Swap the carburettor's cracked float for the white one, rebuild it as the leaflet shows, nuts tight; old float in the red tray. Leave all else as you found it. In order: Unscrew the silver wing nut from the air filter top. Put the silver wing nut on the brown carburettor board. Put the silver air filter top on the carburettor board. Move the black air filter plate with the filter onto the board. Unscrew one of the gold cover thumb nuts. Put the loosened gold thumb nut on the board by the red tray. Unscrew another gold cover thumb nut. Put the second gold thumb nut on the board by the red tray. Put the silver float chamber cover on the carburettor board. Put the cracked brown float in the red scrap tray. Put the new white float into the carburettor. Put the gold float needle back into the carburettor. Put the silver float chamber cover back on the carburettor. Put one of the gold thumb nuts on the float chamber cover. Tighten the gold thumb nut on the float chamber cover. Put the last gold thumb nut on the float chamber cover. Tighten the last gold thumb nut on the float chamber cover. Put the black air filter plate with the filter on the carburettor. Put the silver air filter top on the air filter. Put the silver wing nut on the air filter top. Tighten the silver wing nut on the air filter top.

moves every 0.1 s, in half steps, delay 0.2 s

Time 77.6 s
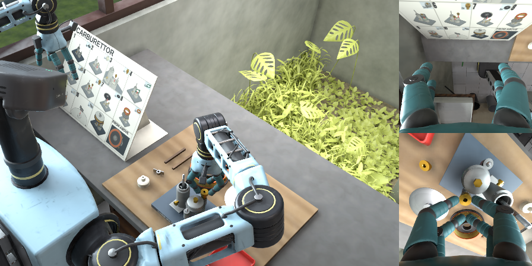C543 R512737446500600500409500542023t519480631i519520631m481509627r481491627e531671372 L399694520500600500572500431112t519566631i519434631m481434631r481566631e337659480

R517500479500648500500m500509503r500491503e503486483
R510498476500648500500t500499500i500501500m500509503r500491503e505490479
R506500475500648500500m500507502r500493502e505492479
R502498473500646500500r500495501e503492483
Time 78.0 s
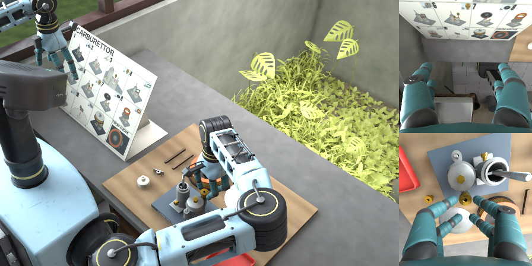C543 R514737443500600500465500594026t519479631i519521631m481517630r481483629e532669369 L399694520500600500572500431112t519566631i519434631m481434631r481566631e337659480

R496500474500646500500m500503501r500497501e503492483
R492500475500646500500t500504501i500495500m500497501r500503501e502494488
R486500478500648500500e502494488
R483498483500640500500t500504500m500495500r500504500e499490494
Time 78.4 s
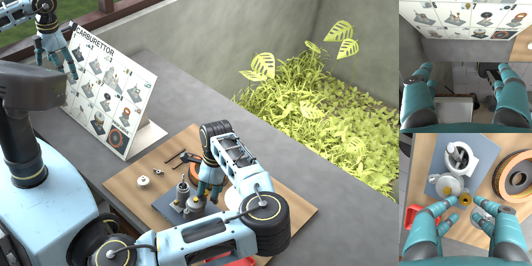C543 R514737439500600500551500586025t519479631i519521631m481521631r481479631e533668366 L399694520500600500572500431112t519566631i519434631m481434631r481566631e337659480

R486498488500604500500i500499500m500498500e499492496
R493500493500552500500t500506498i500492497m500492497r500508497e500494498
R504498499500476500500t500510496i500484494m500486494r500515494e500502502
R513500506500412500500t500512495i500481492m500483492r500518492
